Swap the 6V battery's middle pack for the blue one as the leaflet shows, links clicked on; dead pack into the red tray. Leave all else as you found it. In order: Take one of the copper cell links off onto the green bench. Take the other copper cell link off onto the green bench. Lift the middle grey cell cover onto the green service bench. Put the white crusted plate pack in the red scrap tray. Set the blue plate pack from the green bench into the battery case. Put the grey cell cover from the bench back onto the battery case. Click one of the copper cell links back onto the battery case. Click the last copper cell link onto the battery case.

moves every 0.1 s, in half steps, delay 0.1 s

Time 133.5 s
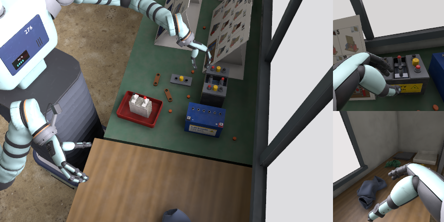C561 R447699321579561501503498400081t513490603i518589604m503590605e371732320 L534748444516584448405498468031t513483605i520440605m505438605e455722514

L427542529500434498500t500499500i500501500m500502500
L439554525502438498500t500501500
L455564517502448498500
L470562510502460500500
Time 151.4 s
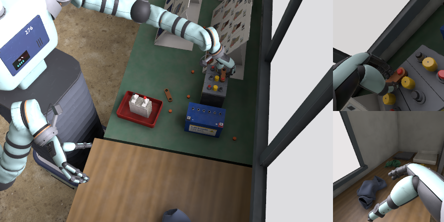C561 R447699321579561501503498400081t513490603i518589604m503590605e372732320 L563754437499600500402500519014t512476604i519449605m506449604e476708479

hold
L496490499
Lt502479492i499509497m499509496
L496494499t501492498i500503499m500503499
L496496499t500501500i500499500m500499500
Lt500501500i500499500m500499500
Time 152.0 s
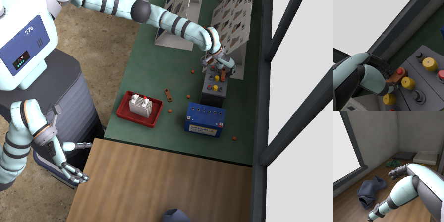C561 R447699321579561501503498400081t513490603i518589604m503590605e371731320 L563754437500600500402500519016t513477604i520448605m506448605e476708479

L496494499t500501500i500498500m500498500
L496480499t500502500i500498500m500498500
L494466499t500502500i500497500m500498500
L484460500500498500500t500504500i500496500m500495500
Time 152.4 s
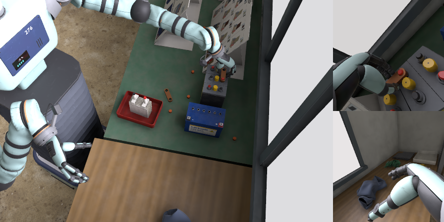C561 R447699321579561501503498400081t513490603i518589604m503590605e372732320 L563751437500600500402500519021t512479604i520446605m506446605e476707480

L472462500t500502500i500496500
L446474496500496500500m500496500e491508543
L421488490500494500500i500498500
L397504488500490502500
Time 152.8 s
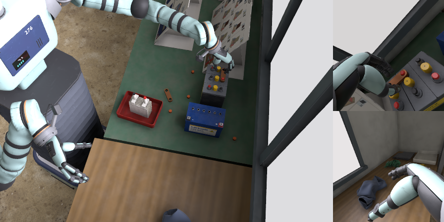C561 R447699321579561502503498400081t513490603i518589604m503590605e371732320 L554745436501600500401501516028t512481604i520442605m506441605e473710490

L379520485500488502500
L373534483502486502500
L377546483502486502500
L385560484500486502500
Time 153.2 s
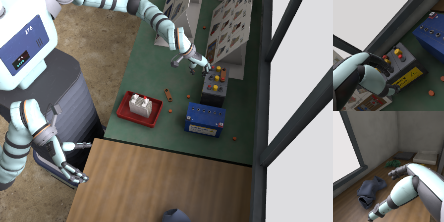C561 R447699321579561501503498400081t513490603i518589604m503590605e372732320 L529751433501600500400501506028t512481604i520441605m506440605e466719500

L395570486499486504500
L418572492501490504500
L444570493502494502500
L468556495500496500500
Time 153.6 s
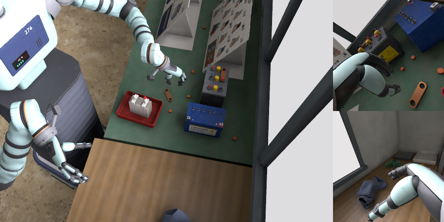C561 R447699321579561501503498400081t513490603i518589604m503590605e372732320 L509766431500600500400500498028t512481604i520441605m506440605e457730500

L486540498500496500500
L494520501
L498504502
hold
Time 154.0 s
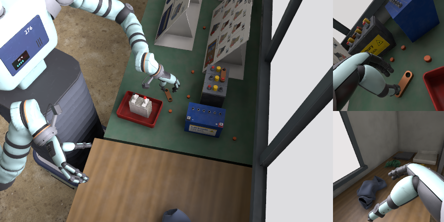C561 R447699321579561501503498400081t513490603i518589604m503590605e372732320 L506774430500600500400500496028t512481604i520441605m506440605e455732500

hold
L498496500500492500500
L496496499500482500500
L496496497500474500500
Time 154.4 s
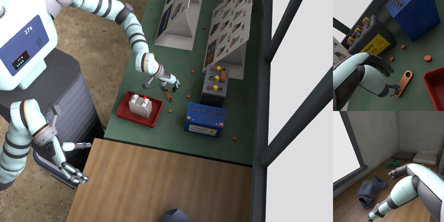C561 R447699321579561501503498400081t513490603i518589604m503590605e372732320 L506774430500600500400500491028t512481604i520441605m506440605e455734498

L496496497500468500500e495518465
L496496499500472500500
L496498499502480500500
L496498499500488498500
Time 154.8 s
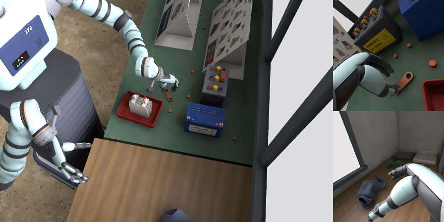C561 R447699321579561501503498400081t513490603i518589604m503590605e372732320 L505774430499600500404499471028t512481604i520441605m506440605e453737491

L498498500500496498500
hold
hold
L498500502500492500500
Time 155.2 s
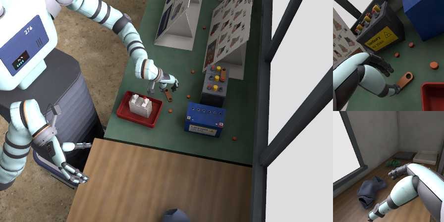C561 R447699321579561501503498400081t513490603i518589604m503590605e372732320 L505774430500600500406500467028t512481604i520441605m506440605e453738491

L498504502500482500500
L498508502500478500500
L498512502500476500500
L498522500500484500500
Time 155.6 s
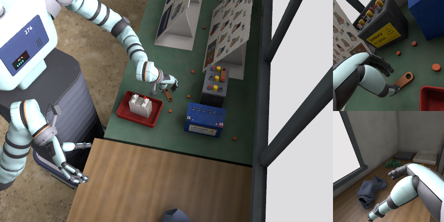C561 R447699321579561501503498400081t513490603i518589604m503590605e372732320 L505776430500600500411500455028t512481604i520441605m506440605e450741486

L498530500
L500530502
L500524502e506494503
L498510502e506494503
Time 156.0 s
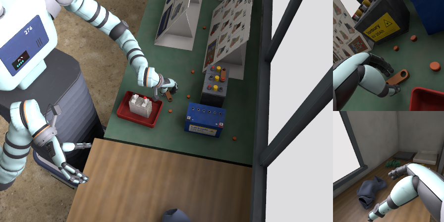C561 R447699321579561501503498400081t513490603i518589604m503590605e372732320 L505783430500600500413500451028t512481604i520441605m506440605e450741485

L498500502
Lt501500500
Lt500497500i500501500m499502500
Lt500495500i500504500m499505500
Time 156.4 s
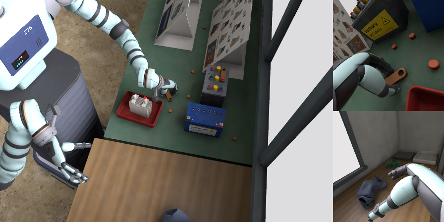C561 R446699321579561501503498400081t513490603i518589604m503590605e371732320 L505783430500600500413500451028t512481604i520441605m506441605e451741485

hold
Lt501495500i500504500m500504500
Lt501495499i500501500m500501499
Lt502483495i499506498m500507497
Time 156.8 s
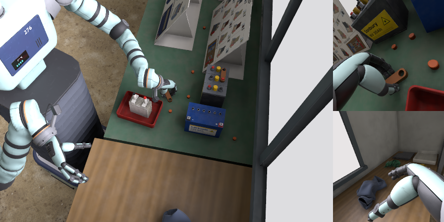C561 R446699321579561501503498400081t513490603i518589604m503590605e372732320 L505783430500600500413499451021t512479605i520445605m505445605e451741485

Lt503473490i498511496m500512495
Lt503473489i498512496m499513495
Lm499513495
Lt502476490
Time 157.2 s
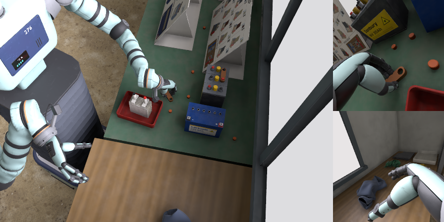C561 R447699321579561501503498400081t513490603i518589604m503590605e372732320 L505783430500600500413500451015t513474604i519447604m505447604e451741485

Lt502477491m500512495
L498500502t501480492i500509497m500510495
Lt501483494i500508498m500509497
L498498502t500486495i500506498m500508497
L498484502t500487496m500507497
L500466500t499489497i499505499
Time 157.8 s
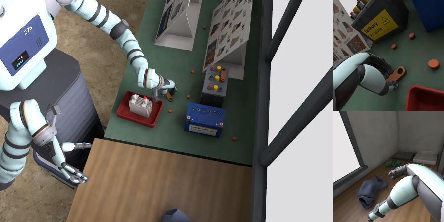C561 R447699321579561501503498400081t513490603i518589604m503590605e372732320 L505783430500600500413500451015t513474604i520447605m505446605e450741485

L504444501500506498500m500506498
L510424502500512500500t500489497i499504499e517486505
L532410501500524500500e539464512
L557406499500536500500t500490497i500503499e556444519
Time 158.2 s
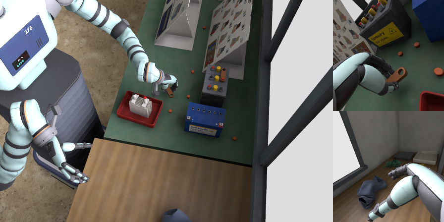C561 R447699321579561501503498400081t513490603i518589604m503590605e372732320 L508770430500600500410500457016t512475604i519447605m505446605e455737487

L579410498500546500500t500491497m500505498
L593420498500552500500
L601430499500550500500t500490497m499506498
L601442499498546500500t500488496i499505498m499507497
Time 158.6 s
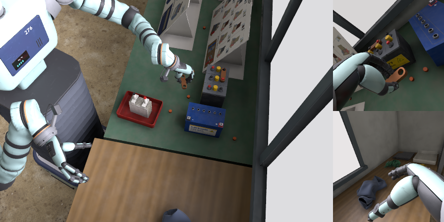C561 R447699321579561501503498400081t513490603i518589604m503590605e372732320 L526752429499600501400499491016t512475604i520447605m506446605e467721490

L589458498498536498500t501486496m499508497
L573472499498524498500
L551490500498516498500t501484495i499506498m500509496
L531504499498510498500i499507498
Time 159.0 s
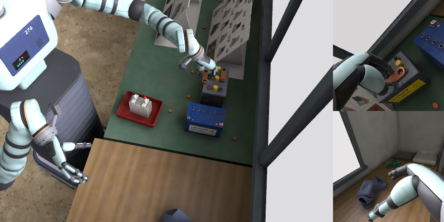C561 R447699321579561501503498400081t513490603i518589604m503590605e372732320 L545744429499600501401499516015t513474604i519447604m505446605e473713486

L514504500
hold
hold
hold
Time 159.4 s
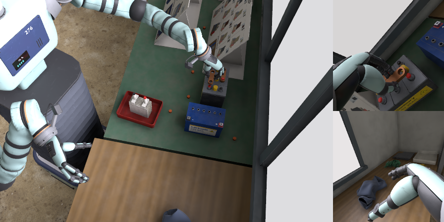C561 R447699321579561501503498400081t513490603i518589604m503590605e372732320 L548746429500600500402500519015t513474604i519447604m505446605e473712485

hold
Lt500486496
L496498499
hold
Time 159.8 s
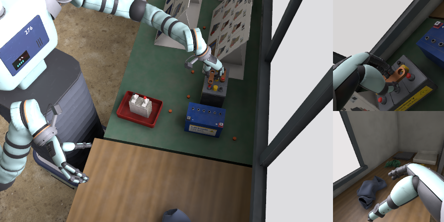C561 R447699321579561501503498400081t513490603i518589604m503590605e372732320 L548746428500600500402500519015t512475604i519447604m505447604e473712485

Li500505499m500508497
Lt500487496m500507497
Li500504499
L498498500t500489497m499507498
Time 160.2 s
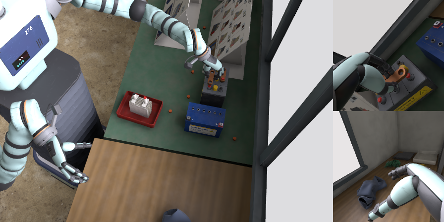C561 R447699321579561501503498400081t513490603i518589604m503590605e372732320 L548746428500600500402500519016t512475604i520447605m506446605e473713485

L496510499500496500500t500490497i499503499m499506498
L496520499500494500500t500491497
L496522499t500491498
L496518501t500492498i500503499
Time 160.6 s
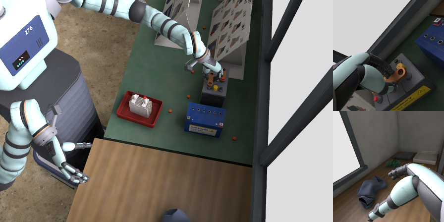C561 R447699321579561501503498400081t513490603i518589604m503590605e372732320 L548750428500600500401500516016t512475604i519447605m505446605e472714485

L498514502t500490497i500504499
L498512500t501487496i500505499m500508497
L496508501t502478492i499510497m499512495
L496502501t503474489i498512496m499514493
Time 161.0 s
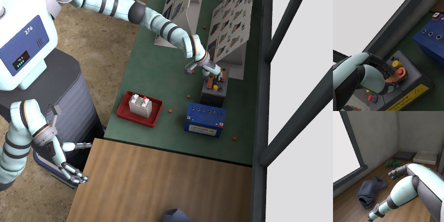C561 R447699321579561501503498400081t513490603i518589604m503590605e372732320 L548754428500600500401500516015t512474604i520447605m505446605e472715484

L496500499t503473489i498513496m499516493
L496504499i498513495
L498510500
L498514502
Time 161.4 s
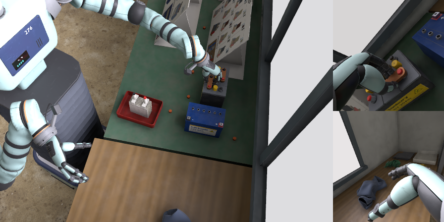C561 R446699321579561501503498400081t513490603i518589604m503590605e372732320 L548754428500600500401500516014t512474604i520448605m504447605e472716484

L496520501
L498524502
Lt504473488m500514494
L496520501
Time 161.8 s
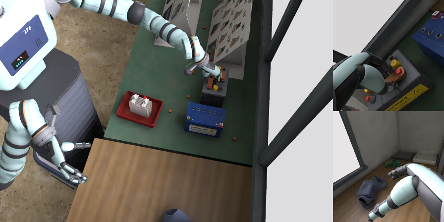C561 R446699321579561501503498400081t513490603i518589604m503590605e372732320 L548755428501600500401501516014t512474604i520448604m504447604e472716484

hold
hold
L496510501
L496500501
L498494502
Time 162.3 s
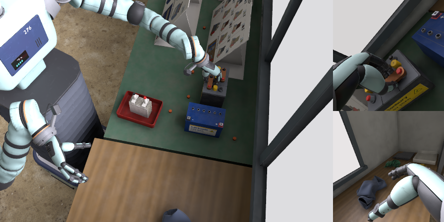C561 R447699321579561502503498400081t513490603i518589604m503590605e372732320 L548754428500600500401500516014t512473604i520447604m504446605e472716484

L496488501
L496488501
hold
hold
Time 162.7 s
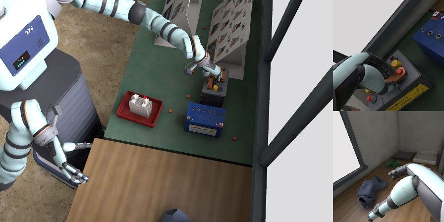C561 R447699321579561501503498400081t513490603i518589604m503590605e372732320 L548754428500600500401500516014t512474604i520447605m504446605e472716484

L496492501t502485495i499507498m500507497
L496496499t500501500i500501500m500501500
Li500499500m500499500
L496492501t500501500i500498500m500499500
L496480501t500501500i500498500m500498500
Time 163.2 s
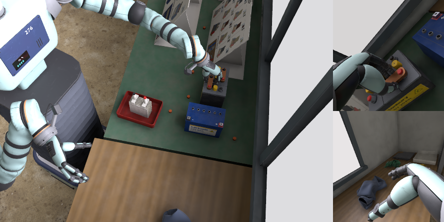C561 R447699321579561501503498400081t513490603i518589604m503590605e371731320 L548753428500600500401500516019t512476604i520445605m504444606e472716484

L496460501t500500499i500501500m500501500
L488438502499500494500t500507500i500495500m500495500
L475422506496498487500t500512500i500488500m500489500
L449420518493498481500t500516500i500483500m501484499e487496561
